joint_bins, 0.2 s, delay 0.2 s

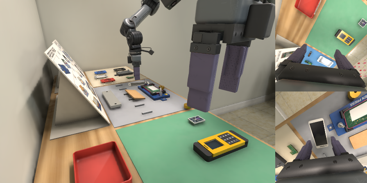R joints -8 48 -28 99 -59 -46 122, 268 -334 51, 0 0 -100, 48 88 0, 64. L joints 21 1 13 83 -5 -101 93, 549 327 216, 5 -3 -100, -98 -18 -4, 94. Torso joints 637. Base. Camera 776 464 311, -50 -79 -35, -83 55 -5

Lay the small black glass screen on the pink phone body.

130 125 124 118 138 131 114 175 128 128 128 128 128 128 128 255 128 128 128 128
